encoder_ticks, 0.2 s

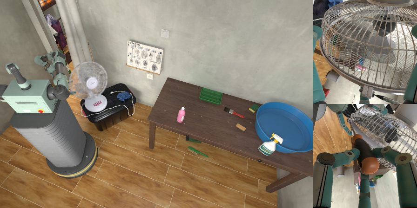R joints 103 -11 -121 72 142 -112 160, 497 -1 242, 2 -50 -87, 66 -64 38, 26, tips 0 -19 145, 19 13 146, -19 11 146. L joints 20 14 -43 70 -78 34 -52, 512 -63 24, 42 -88 -22, 76 21 62, 142, tips 0 89 142, 72 -42 144, -78 -47 141. Torso joints 393. Base. Camera -948 -871 1614, 61 -6 -79, -4 -100 4
3222,1922,667,2866,3667,776,3868,26,0,-19,145,19,13,146,-19,11,146,2274,2202,1557,2845,1162,2440,1452,142,0,89,142,72,-42,144,-78,-47,141,393,0,0,2048

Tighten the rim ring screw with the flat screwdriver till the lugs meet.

3223,1940,691,2899,3635,778,3826,11,3,2,135,-27,-1,111,23,-10,110,2274,2202,1556,2845,1160,2437,1455,142,0,86,143,72,-42,144,-72,-41,144,393,0,0,2048
